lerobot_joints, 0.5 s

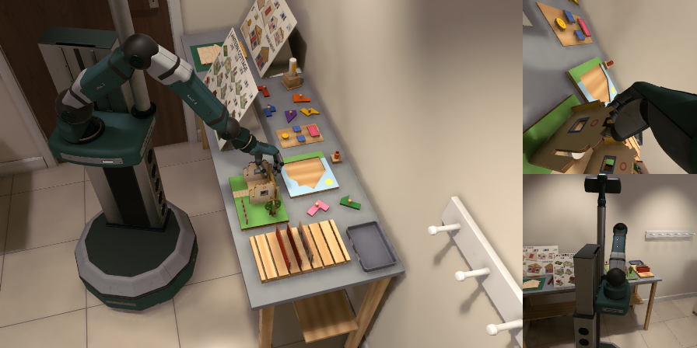R joints -91 43 102 -10 -30, 58 633 865, 30 20 -93, -40 91 7, 13, tips 15 33 124, 21 61 125, 4 61 125. Torso joints 617. Base. Camera 1097 700 2072, -65 -6 -76, -11 99 1
{"j1.pos": -90.5, "j2.pos": 42.7, "j3.pos": 102.1, "j4.pos": -10.1, "j5.pos": -29.7, "grip.pos": 14, "thumb_x.pos": 15.2, "thumb_y.pos": 32.5, "thumb_z.pos": 123.9, "index_x.pos": 21.0, "index_y.pos": 61.0, "index_z.pos": 125.5, "middle_x.pos": 3.8, "middle_y.pos": 60.6, "middle_z.pos": 125.0, "t1.pos": 616.8, "forward.pos": 0.0, "left.pos": 0.0, "turn_left.pos": 0.0}

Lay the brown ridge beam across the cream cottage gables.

{"j1.pos": -90.6, "j2.pos": 40.1, "j3.pos": 102.9, "j4.pos": -8.3, "j5.pos": -29.7, "grip.pos": 13, "thumb_x.pos": 14.9, "thumb_y.pos": 32.9, "thumb_z.pos": 123.9, "index_x.pos": 21.0, "index_y.pos": 61.3, "index_z.pos": 125.6, "middle_x.pos": 3.7, "middle_y.pos": 60.9, "middle_z.pos": 125.1, "t1.pos": 616.9, "forward.pos": 0.0, "left.pos": 0.0, "turn_left.pos": 0.0}
